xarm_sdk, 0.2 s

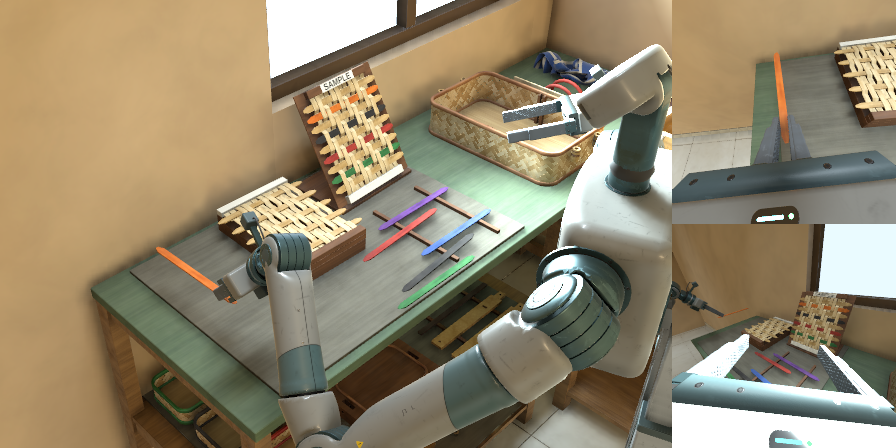R 341 -451 1108, 89 37 -25, 33 -92 -20, 128. L 708 164 982, 66 -22 -72, -31 -95 0, 15. Base. Camera -4 1152 2030, 35 -72 -60, -90 -43 -1
right.set_servo_cartesian([341.3, -451.3, 1107.8, -142.3, -71.3, -16.6])
right.set_gripper_position(850)
left.set_servo_cartesian([707.9, 164.4, 981.7, -179.9, -44.0, -18.3])
left.set_gripper_position(98)
base.move(0.0, 0.0, 0.0)

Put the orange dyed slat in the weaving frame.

right.set_servo_cartesian([341.3, -451.2, 1107.8, -142.5, -71.4, -16.5])
left.set_servo_cartesian([708.8, 164.8, 986.1, -179.9, -44.0, -18.3])
left.set_gripper_position(2)
